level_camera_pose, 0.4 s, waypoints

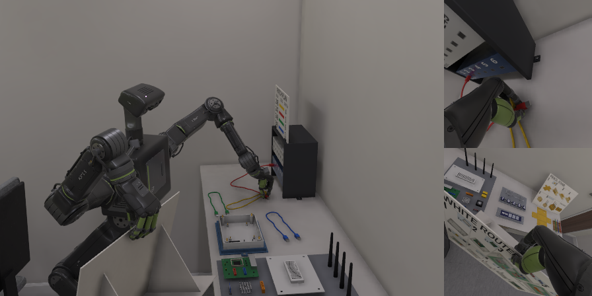R -207 531 976, -26 96 8, 92 27 -27, 0, tips 15 36 124, 20 49 125, 5 48 123, -12 46 121, -28 48 109. L 191 889 1956, 0 100 0, -77 0 -64, 1, tips 14 -33 124, 16 -56 126, 7 -44 66, -9 -40 59, -21 -40 53. Base. Camera 905, -1 32 95, 100 2 0
R448633494474596508592527473000t500500500i500500500m500500500r500500500l500500500 L548722739500600500423500436001t500500500i500500500m500500500r500500500l500500500 B500500500

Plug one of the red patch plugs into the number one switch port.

Rt498524489i499482491m500497498r500497498 L547723739499600499422499437000t505467485i507534481m500499497r500499499l500499498
